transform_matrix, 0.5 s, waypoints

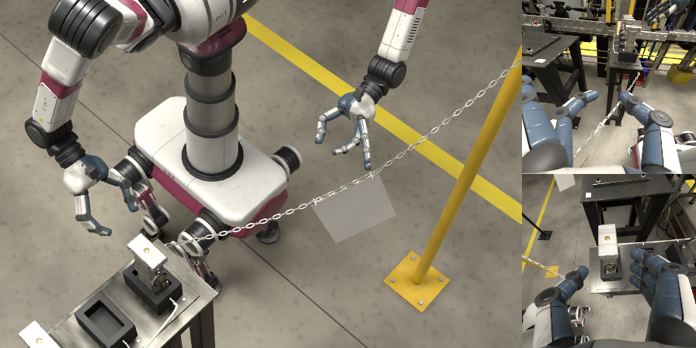R 287 -523 226, 78 0 -63, -1 -100 -1, 62, tips 0 -41 145, 23 39 147, 0 39 147, -23 39 147. L 465 -28 180, 6 -95 -29, -100 -6 -1, 30, tips 0 25 145, 23 -103 129, 0 -22 146, -23 -102 129. Camera 1008 -914 1552, -36 43 -83, 73 68 4
right matrix: 0.626 -0.009 0.779 0.287 -0.010 -1.000 -0.003 -0.523 0.779 -0.006 -0.627 0.226; gripper: 0.062; thumb: 0.000 -0.041 0.145; index: 0.023 0.039 0.147; middle: 0.000 0.039 0.147; ring: -0.023 0.039 0.147
left matrix: 0.010 -0.998 0.064 0.465 -0.291 -0.064 -0.955 -0.028 0.957 -0.009 -0.291 0.180; gripper: 0.030; thumb: 0.000 0.025 0.145; index: 0.023 -0.103 0.129; middle: 0.000 -0.022 0.146; ring: -0.023 -0.102 0.129

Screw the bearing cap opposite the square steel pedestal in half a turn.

right matrix: 0.627 -0.001 0.779 0.276 -0.005 -1.000 0.003 -0.523 0.779 -0.006 -0.627 0.235; thumb: 0.000 -0.042 0.145
left matrix: 0.010 -0.998 0.064 0.465 -0.292 -0.064 -0.954 -0.028 0.956 -0.009 -0.292 0.180; thumb: 0.000 0.024 0.145; index: 0.023 -0.102 0.129
